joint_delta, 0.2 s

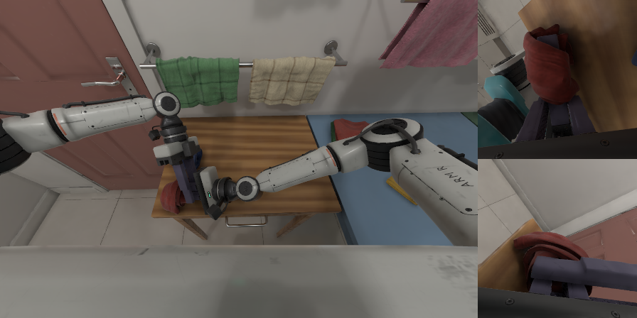R joints 71 13 -119 102 137 17 60, 334 212 855, 11 93 -35, 64 20 74, 13. L joints 75 38 -93 91 118 -93 128, 316 135 875, -65 -20 -73, 75 -31 -58, 28. Torso joints 372. Base. Head 0 56. Camera 141 0 1328, 56 0 -83, 0 -100 0

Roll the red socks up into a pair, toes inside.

R505516497517499501498501 B500500500 E500499
